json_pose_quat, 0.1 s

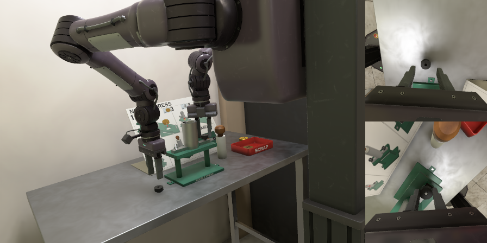R 475 -98 145, 0 1 -100, -74 -68 0, 29. L 449 152 71, 0 0 -100, 100 1 0, 50. Base. Camera -367 558 421, 82 -54 -20, -57 -81 -11
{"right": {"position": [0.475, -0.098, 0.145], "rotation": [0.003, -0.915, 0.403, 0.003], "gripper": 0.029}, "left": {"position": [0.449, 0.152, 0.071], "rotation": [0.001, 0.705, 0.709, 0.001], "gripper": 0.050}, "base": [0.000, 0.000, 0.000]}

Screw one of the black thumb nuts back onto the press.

{"right": {"position": [0.475, -0.098, 0.144], "rotation": [0.003, -0.893, 0.450, 0.003], "gripper": 0.015}, "left": {"position": [0.449, 0.151, 0.066], "rotation": [0.001, 0.704, 0.710, 0.001]}}
